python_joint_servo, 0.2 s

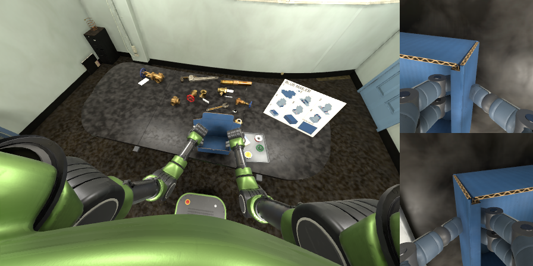R joints -11 5 84 -27 -87 -76, 521 -156 806, 14 24 -96, -3 97 24, 3, tips 0 -11 144, 12 10 147, -12 10 146. L joints -22 9 79 -27 -91 -67, 522 73 805, 13 -24 -96, 4 97 -24, 3, tips 0 10 144, 12 -10 146, -12 -10 146. Torso joints 706. Base. Camera 100 8 1695, 50 6 -87, 13 -99 0
right.servo_j([-0.194, 0.093, 1.470, -0.473, -1.525, -1.329])
right.gripper.move(0.003)
right.move_thumb(0.000, -0.011, 0.144)
right.move_index(0.012, 0.010, 0.147)
right.move_middle(-0.012, 0.010, 0.146)
left.servo_j([-0.378, 0.160, 1.384, -0.469, -1.589, -1.164])
left.gripper.move(0.003)
left.move_thumb(0.000, 0.010, 0.144)
left.move_index(0.012, -0.010, 0.146)
left.move_middle(-0.012, -0.010, 0.146)
torso.move(0.706)
base.move(0.000, 0.000, 0.000)

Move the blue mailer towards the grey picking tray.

right.servo_j([-0.194, 0.095, 1.429, -0.474, -1.487, -1.309])
right.gripper.move(0.000)
right.move_thumb(0.000, 0.015, 0.130)
right.move_index(0.012, -0.015, 0.134)
right.move_middle(-0.012, -0.013, 0.134)
left.servo_j([-0.377, 0.164, 1.342, -0.468, -1.552, -1.144])
left.gripper.move(0.000)
left.move_thumb(0.000, -0.015, 0.130)
left.move_index(0.012, 0.012, 0.134)
left.move_middle(-0.012, 0.013, 0.133)
